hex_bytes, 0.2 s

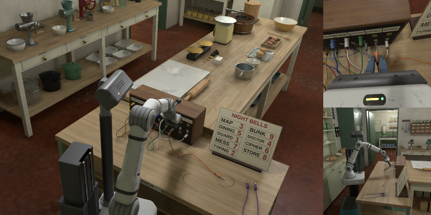R 138 1125 1575, 27 87 41, 83 1 -55, 12. Base. Camera 1297, 3 54 84, 100 -6 0

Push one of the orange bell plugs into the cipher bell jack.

8287F58D17FE8077E1FF3800800800
